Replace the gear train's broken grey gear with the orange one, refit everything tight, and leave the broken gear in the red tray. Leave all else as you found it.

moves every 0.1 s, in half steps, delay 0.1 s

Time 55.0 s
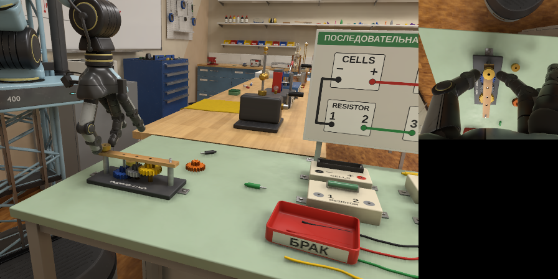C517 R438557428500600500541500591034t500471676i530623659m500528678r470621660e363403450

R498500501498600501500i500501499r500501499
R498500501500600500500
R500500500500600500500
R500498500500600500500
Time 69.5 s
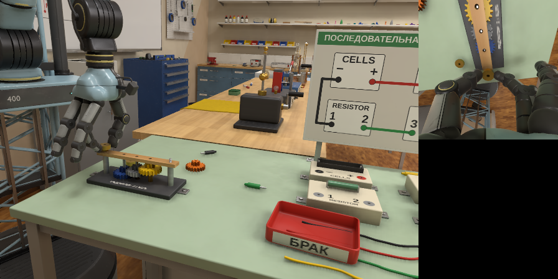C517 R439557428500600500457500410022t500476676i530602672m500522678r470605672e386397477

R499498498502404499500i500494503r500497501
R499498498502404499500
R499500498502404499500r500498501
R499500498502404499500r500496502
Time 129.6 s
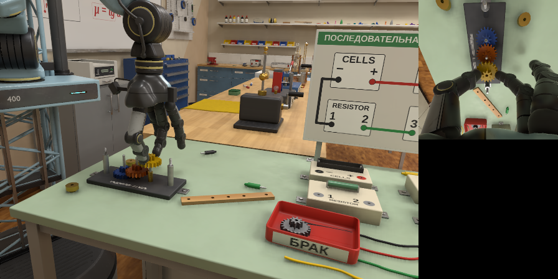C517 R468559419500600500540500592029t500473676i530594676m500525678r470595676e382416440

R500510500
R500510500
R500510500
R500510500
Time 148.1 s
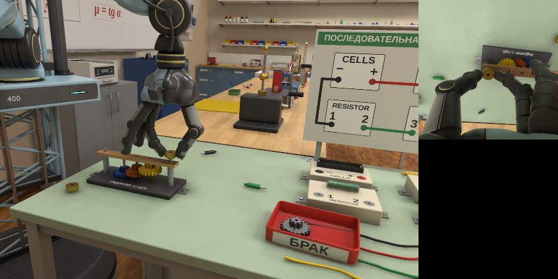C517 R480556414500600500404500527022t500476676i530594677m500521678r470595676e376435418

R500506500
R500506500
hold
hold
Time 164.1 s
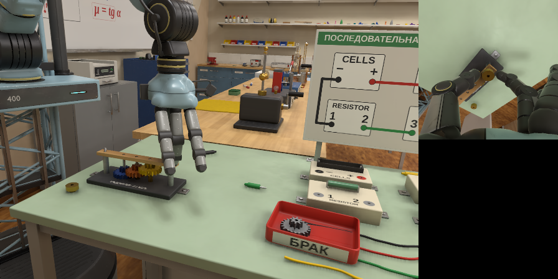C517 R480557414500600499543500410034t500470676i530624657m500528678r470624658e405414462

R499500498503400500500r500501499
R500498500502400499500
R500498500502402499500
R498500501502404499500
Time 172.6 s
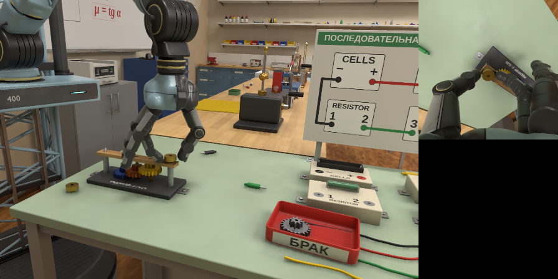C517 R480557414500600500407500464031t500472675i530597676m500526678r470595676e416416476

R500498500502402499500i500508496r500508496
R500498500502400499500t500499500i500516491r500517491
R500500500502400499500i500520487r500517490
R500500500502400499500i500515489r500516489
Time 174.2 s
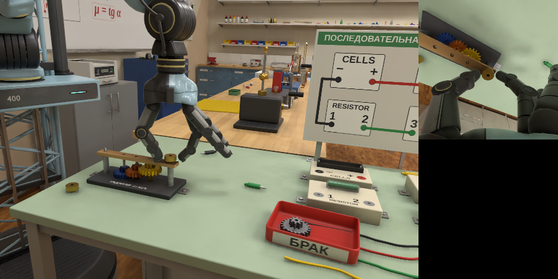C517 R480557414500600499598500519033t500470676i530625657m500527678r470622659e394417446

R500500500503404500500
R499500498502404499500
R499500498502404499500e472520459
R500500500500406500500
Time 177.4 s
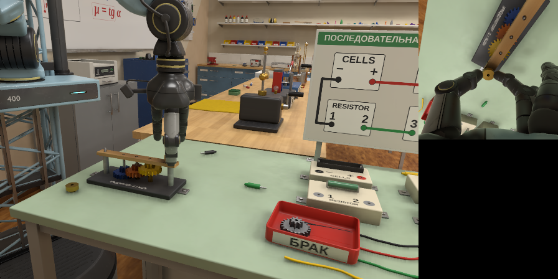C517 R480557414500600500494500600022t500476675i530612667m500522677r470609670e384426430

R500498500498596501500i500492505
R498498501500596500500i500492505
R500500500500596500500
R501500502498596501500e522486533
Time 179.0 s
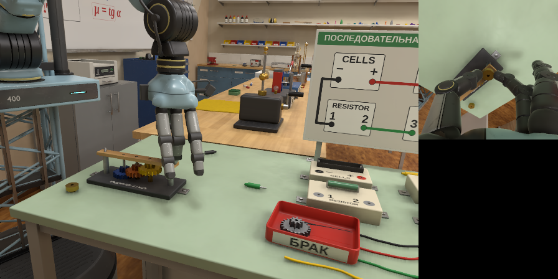C517 R480557414500600500530500405022t500476675i530599675m500521677r470603673e405415462

R501500502498600501500
R501500502498600501500
R503502500498600501500
R501502502498598501500
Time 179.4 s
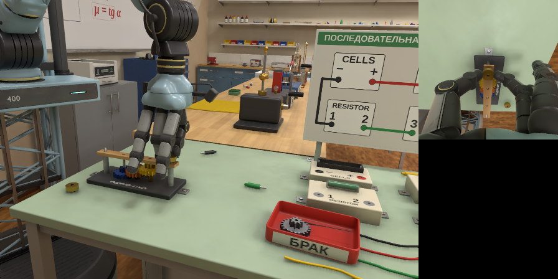C517 R480557414500600500457500410022t500477675i530599675m500522677r470603673e411415469

R501500502498596501500
R501500502498596501500
R500500500500596500500e522506529
R500500500498596501500
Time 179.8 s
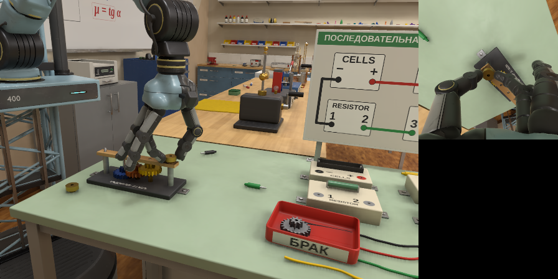C517 R480557414500600500408500462022t500477675i530599675m500522677r470603673e416416477

R500502500498596501500
R500502500498596501500
R500500500498596501500
R500500500498582501500
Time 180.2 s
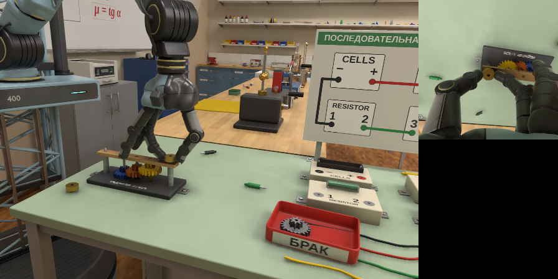C517 R480557414500600500405500532021t500477675i530599675m500522677r470603673e421418484

R500500500500544500500
R500500500500512500500
hold
hold
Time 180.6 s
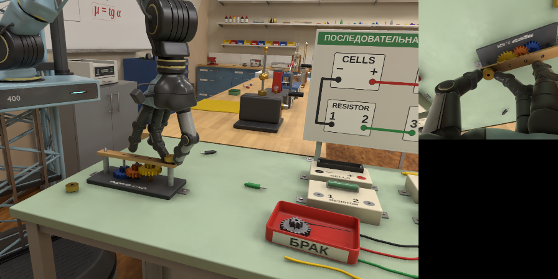C517 R480557414500600500424500565021t500477675i530599675m500522677r470603673e425419488

Rt500506498m500490497r500503498
R499498498t500501500m500498500r500501500
Rt500499500m500501500e507504512
R500494500
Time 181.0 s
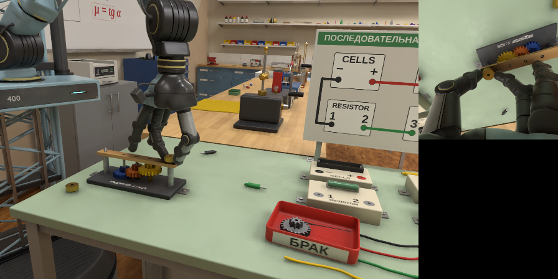C517 R480557414500600500423500564023t500476675i530599675m500523678r470603673e425419488

R501486502t500499500r500499500
R497474500500498500500t500499500m500501500r500501500
R490466497500486500500t500496500i500503498m500503500r500503498
R482466499500468500500t500496500i500513492m500504500r500511493
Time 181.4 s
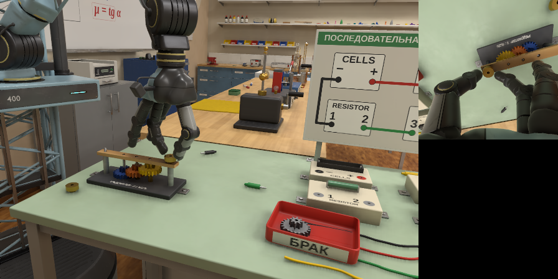C517 R480553414500600500422500563026t500475675i530599675m500524678r470604673e424419490

R465476496500444500500t500496500i500519488r500514491
R451488494502424499500i500516489r500515489
R442496493503416500500i500511491r500510491
R442498493500414500500m500501500r500505496
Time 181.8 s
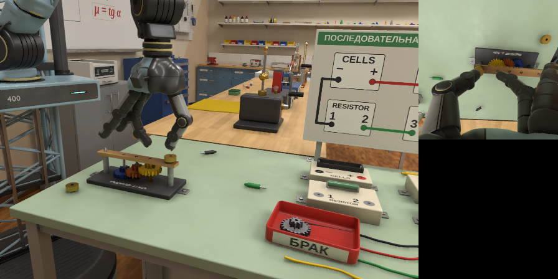C517 R472549413500600500403500522033t500471676i530617663m500527678r470618663e416412487

R442500496500412500500i500503497r500505496
R444502495502412499500
R442502493503414500500i500504497r500504496
R444504495501414502500i500506495
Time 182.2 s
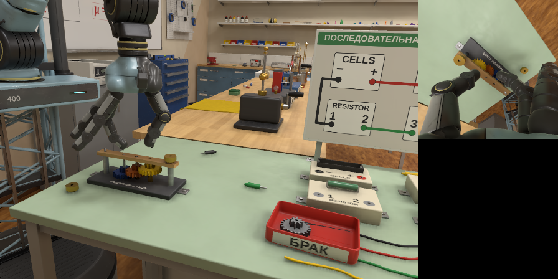C517 R460549412500600500409500458034t500470676i530615665m500528678r470623659e405406481

R444504495500414500500
R444508495502414499500i500505496
R444508495502414499500i500505496
R444510495503414500500i500505496
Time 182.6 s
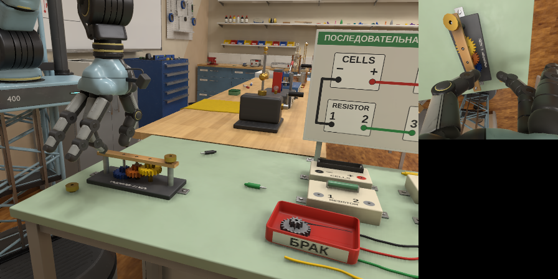C517 R448551411500600500452500412034t500470676i530619662m500528678r470624657e395402475

R445512494500414500500i500504496
R445516494500414500500
R448520497502414499500i500503497
R452526496503414500500i500505496
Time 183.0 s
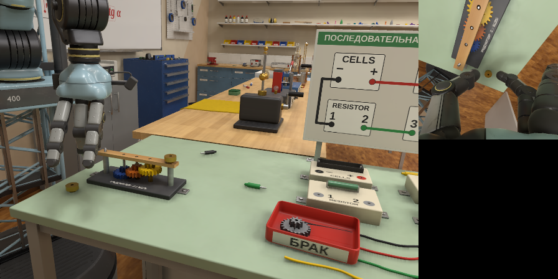C517 R436554410500600499515499401034t500470676i530621660m500528678r470624657e386400469

R454530495500414500500
R460536497500416500500i500503497
R470540497502422499500
R480540497503440500500
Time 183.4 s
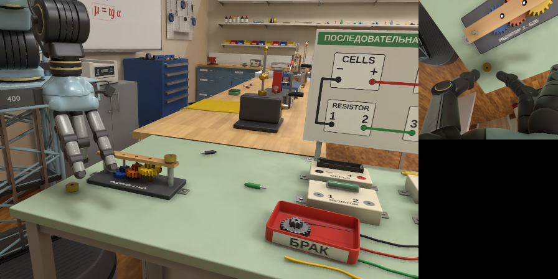C517 R427561409500600500571500429034t500470676i530625657m500528678r470624657e379400462

R490532497500460500500
R498518501500480500500
R500506500
hold
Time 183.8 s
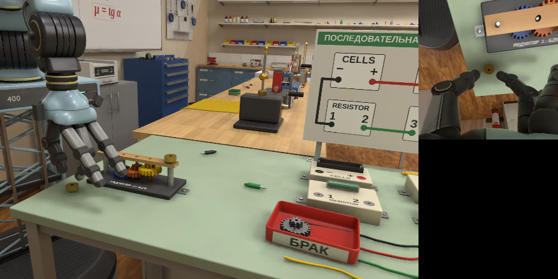C517 R425567409500600500587500450035t500470676i530625656m500528678r470624657e378403455

hold
R500500500
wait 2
R500506500
R500512500
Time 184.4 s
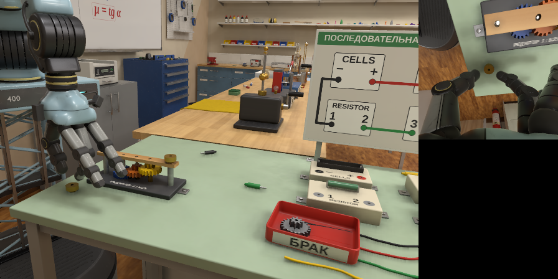C517 R425567409500600500586500450035t500470676i530625656m500528678r470624657e378404455

R500522497
R502528496
R503528498
R502520499
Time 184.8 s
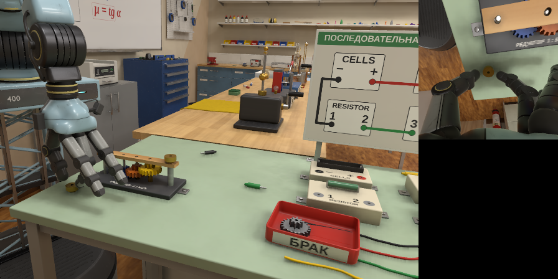C517 R425572408500600500586501450035t500470676i530625656m500528678r470624657e380406453

R498512501
R500508500
hold
R501500502
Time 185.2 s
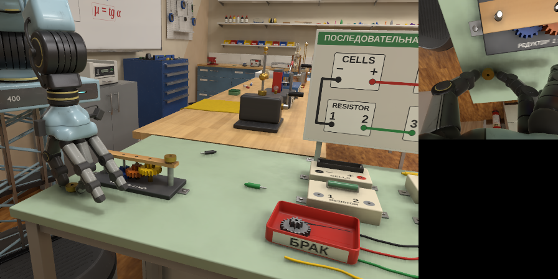C517 R425575408500600500586501450035t500470676i530625656m500528678r470624657e381408451

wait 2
Rt500501500m500499500
Rt500504500m500496500
hold
Rt500504500m500496500
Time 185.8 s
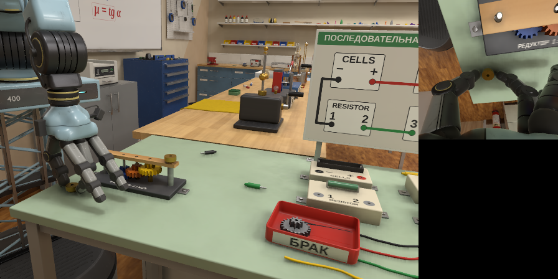C517 R425574408500600500586500450032t500471676i530625656m500527678r470624657e382408451

Rt500504500m500496500
Rt500504500m500496500
Rt500499500m500499500
Rt500502499i500498502m500496498r500499501
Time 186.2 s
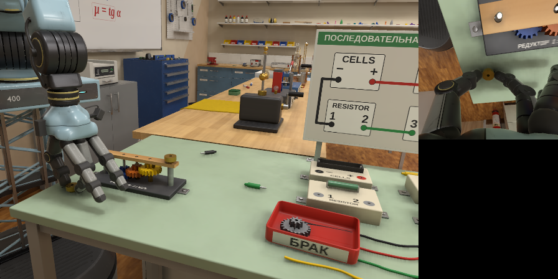C517 R425574408500600500586500450024t500475676i530625656m500523678r470624657e382408451

Rt500505498i500493506m500491497r500494505
Rt500509497i500493506m500488496r500493506
R500498500i500492506r500492506
R500490500i500492506r500492506
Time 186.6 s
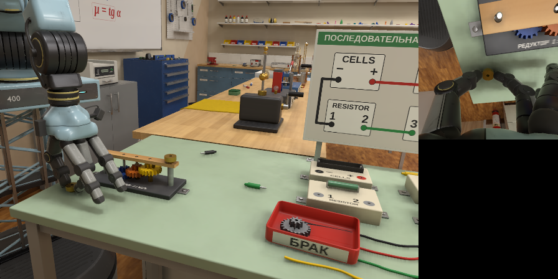C517 R425574408500600500586500450022t500476675i530619662m500521677r470619662e382408451

R500480500i500492506r500492506
R500462500i500492505r500492505
R501444502500496500500i500492505r500492505
R504434505500480500500i500492505r500492505
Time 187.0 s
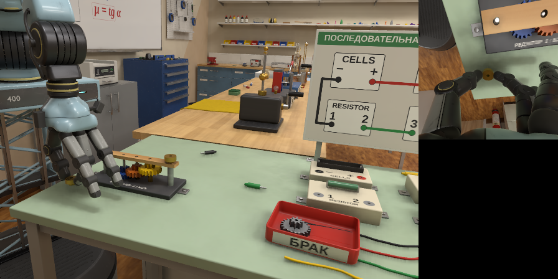C517 R426569408500600500587500450022t500476675i530609669m500521677r470609669e380405453

R503434508500460500500i500492505r500492505
R506444508500434500500i500492504r500492504
R507454510502416499500r500493503
R508462511502406499500i500496502r500495502
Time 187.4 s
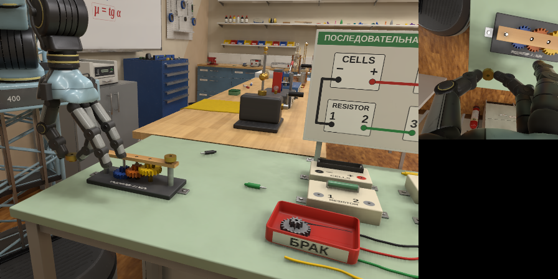C517 R427556410500600499599500485022t500476675i530599674m500521677r470599674e372399460

R508466514500404500500i500496502r500497502
R510468517500406500500
R513470520503406500500
R514474522503404500500
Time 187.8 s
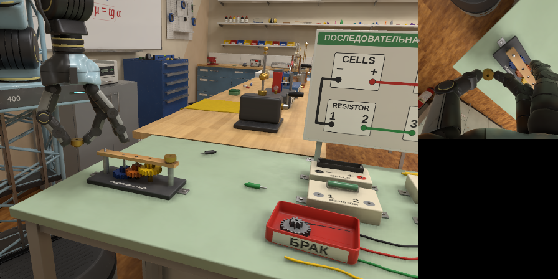C517 R429548413500600499585500553022t500476675i530595676m500521677r470595676e364397461

R518478527502402499500
R520482530502400499500
R520488533500398500500
R521494534500396500500e480508477
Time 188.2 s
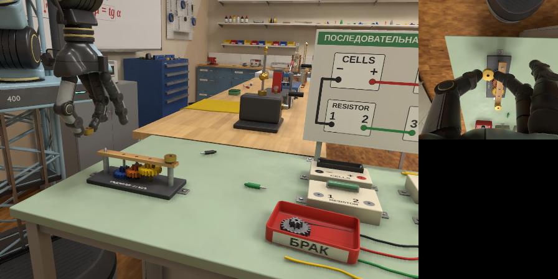C517 R433544419500600500527500596022t500476675i530595677m500521677r470595677e359396460

R522500536502396499500e482512469
R520510530502396499500e487518462
R516524525502396499500
R512530519502402499500
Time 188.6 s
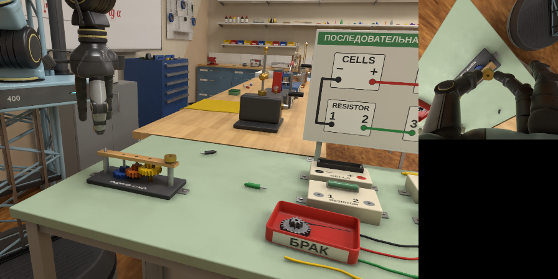C517 R437545426500600500451500587022t500476675i530595677m500521677r470595677e355398454

R507532510502416499500
R505530506500432497500
R502524503500452497500
R498516501500472500500
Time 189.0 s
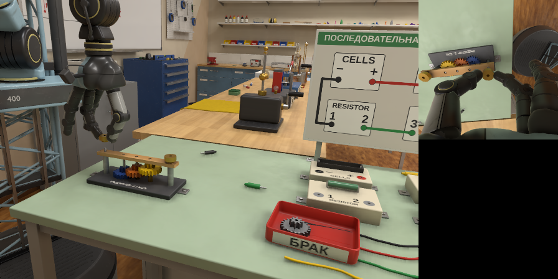C517 R438552428500600500411500546022t500476675i530594677m500521677r470595677e354405444

R500508500500488500500
hold
hold
hold
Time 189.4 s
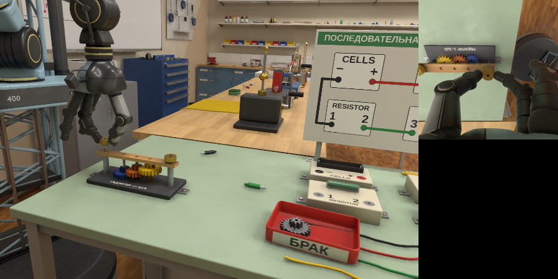C517 R438553429500600500407500538022t500476675i530595677m500521677r470595677e353407441

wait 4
R499502498
R499504498
R499504498
R499504498
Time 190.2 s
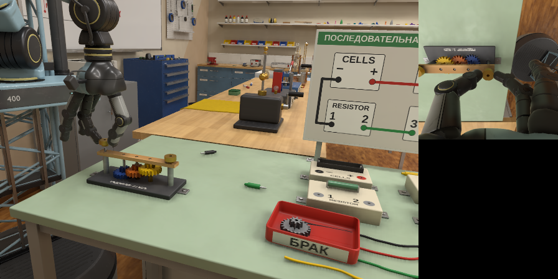C517 R438554428500600500407500538022t500476675i530594677m500521677r470595677e353407440

R498506501
R500508500
R500506500
R500506500
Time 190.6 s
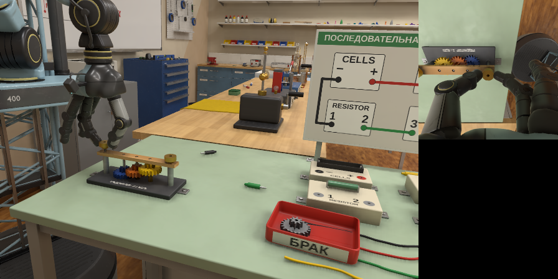C517 R438556428500600500407500538022t500476675i530594677m500521677r470595677e354407440

R498506501
R500506500
hold
R500500500
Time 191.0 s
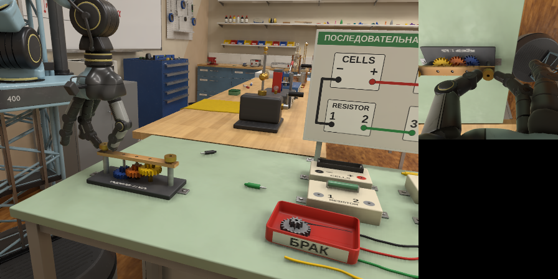C517 R438557428500600500407500538022t500476675i530595677m500522677r470595677e355408439

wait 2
R500500500498506501500t500508498m500488496
R500500500498520501500
R500502500500552500500m500487496
R500502500500584500500
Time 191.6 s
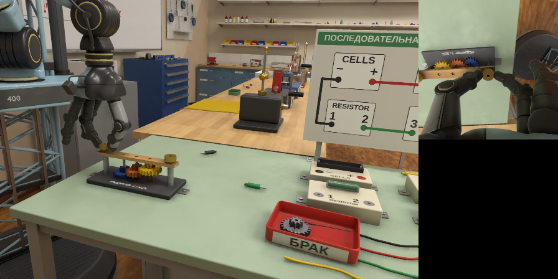C517 R438557428500600500412500548022t500476675i530594677m500522677r470595677e356407440

R500500500500598500500t500508497
R500500500500602500500
R500502500501602502500
R500502500500600503500
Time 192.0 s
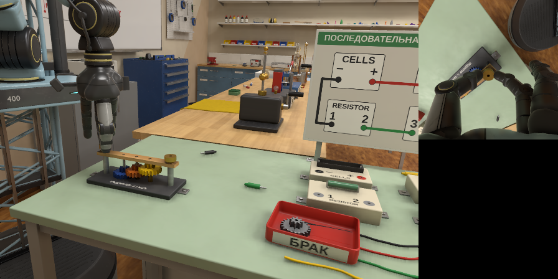C517 R438557428501600500466500594022t500477675i530595677m500522678r470595677e362403448

R500502500498600501500
R500502500498602501500
R500502500500602500500
R500502500500600500500
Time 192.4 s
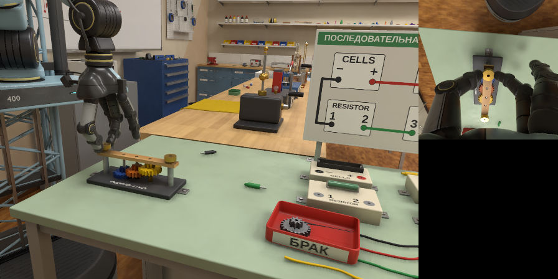C517 R438557428500600500540500592022t500477675i530595677m500522678r470595677e368400456

R500502500498600501500
R500502500500600503500
R500502500500600503500
R500502500500600500500
